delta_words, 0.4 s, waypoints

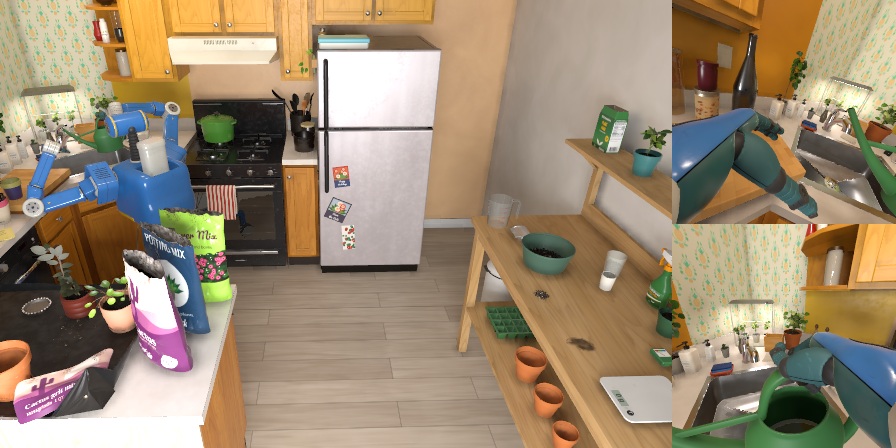R -1436 841 2808, -71 71 1, -17 -19 97, 0, tips 48 77 95, 20 42 81, 4 41 51. L -1554 914 2511, 8 53 85, 99 6 -13, 96, tips 15 12 123, 21 -106 124, 4 -106 125. Base. Camera 1150, 0 48 88, 100 0 0

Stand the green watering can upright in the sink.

R right 1 up 1 near 1 tipaway 0t493502501i502499488m501503499 L near 1 tipaway 0 B503495486
